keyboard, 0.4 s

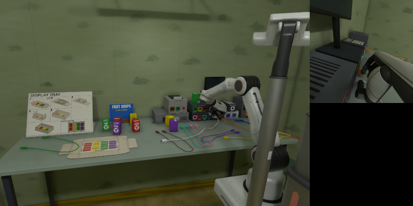R 516 526 1478, 3 90 43, 98 -12 16, 13, tips 22 42 154, 25 90 157, 9 62 94, -14 60 81, -32 58 74. Base. Camera 1391, 0 27 96, 100 -1 0

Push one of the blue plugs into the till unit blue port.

> d6 r21 s33 k1 q1 j4 x2 thumb 1 2 0 index 0 -1 1 middle 0 0 6 ring 0 -2 9 little 2 -2 7
